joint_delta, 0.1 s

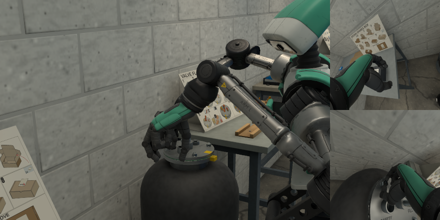R joints 115 29 -125 103 -116 77 -60, 536 -142 30, 0 0 -100, 77 -64 0, 5, tips 17 32 107, 18 60 107, 7 45 63, -10 43 56, -22 42 51. L joints 136 114 -97 137 81 -91 31, 339 399 231, 0 -1 -100, -99 -17 1, 44, tips 15 -17 125, 24 -76 125, 6 -77 125, -10 -40 66, -22 -39 60. Torso joints 250. Base. Camera 52 1200 567, 33 -91 -26, -94 -34 -3

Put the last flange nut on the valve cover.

R482468517456544557566495t501507497i502491496m500500500r500500500l500500500 L500500499499500501499499t500500500r500500500l500500499 B500500500
